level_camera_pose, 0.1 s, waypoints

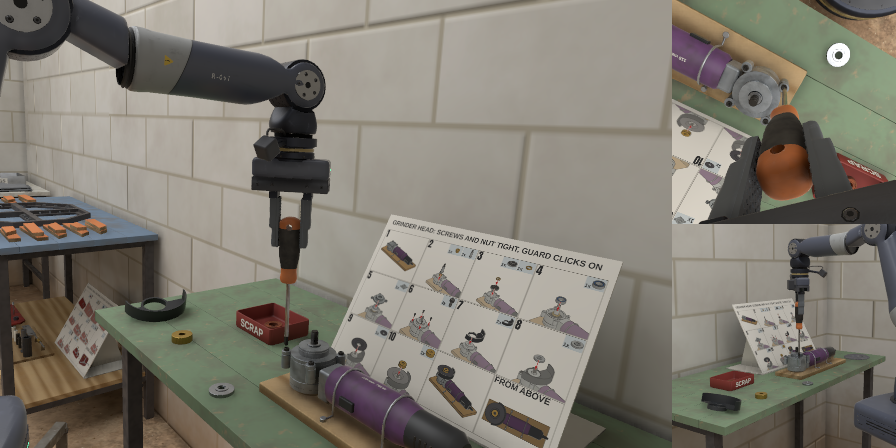R -61 158 751, 1 100 0, -100 1 5, 31. Camera 411, 1 17 98, 100 -6 0
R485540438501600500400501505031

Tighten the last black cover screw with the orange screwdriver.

R485539438501600500411501455000
